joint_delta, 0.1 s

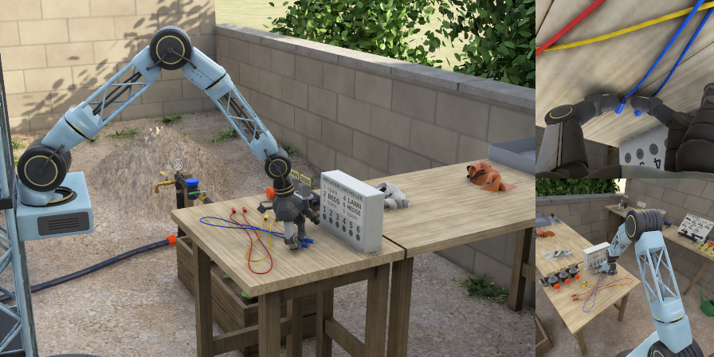R joints 11 44 -2 101 4 20 -70, 794 -162 7, 25 -6 -97, 57 81 10, 17, tips 0 -21 158, 30 125 157, 0 19 160, -30 125 157. Torso joints 458. Camera 84 -1986 883, 30 90 -32, 95 -32 0

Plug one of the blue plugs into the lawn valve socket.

R500501500500500499500491t500505500i500500500m500495500r500500500
